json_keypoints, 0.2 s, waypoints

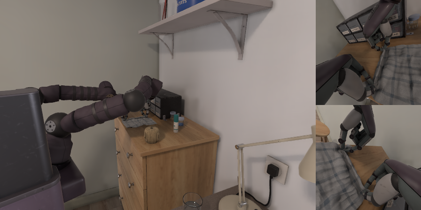R 168 -745 20, 3 -14 -99, 98 21 0, 0, tips 11 35 139, 15 48 141, 7 37 67, -9 36 59, -23 35 53. L 209 -608 17, -14 -7 -99, -47 88 0, 0, tips 15 -33 140, 16 -46 142, 7 -37 66, -10 -36 58, -23 -35 52. Camera -785 -61 410, 74 -62 -26, -64 -77 0
{"right": {"points": [164.2, -728.5, 138.6, 157.9, -747.0, 19.8, 177.5, -742.8, 19.8], "thumb": [10.9, 34.9, 139.4], "index": [15.4, 47.9, 141.5], "middle": [7.2, 37.2, 67.2], "ring": [-8.9, 35.7, 59.1], "little": [-23.1, 34.7, 53.4]}, "left": {"points": [225.7, -599.3, 135.4, 204.4, -599.1, 16.9, 213.8, -616.8, 16.9], "thumb": [14.5, -32.7, 140.3], "index": [16.0, -46.4, 141.6], "middle": [6.9, -37.3, 66.0], "ring": [-9.6, -36.4, 58.0], "little": [-23.3, -35.1, 52.2]}}

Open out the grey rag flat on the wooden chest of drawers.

{"right": {"points": [164.6, -728.7, 135.3, 154.3, -748.0, 16.5, 181.8, -742.1, 16.5], "thumb": [15.1, 22.3, 139.4], "index": [15.0, 61.5, 140.4], "middle": [6.6, 35.7, 76.4], "ring": [-8.9, 32.1, 68.4], "little": [-22.0, 31.6, 60.6]}, "left": {"points": [226.8, -600.2, 132.1, 203.5, -596.2, 13.6, 216.7, -621.1, 13.5], "thumb": [15.4, -20.8, 139.6], "index": [15.4, -62.6, 140.9], "middle": [6.9, -35.3, 77.2], "ring": [-9.1, -34.1, 67.3], "little": [-22.7, -32.9, 60.5]}}
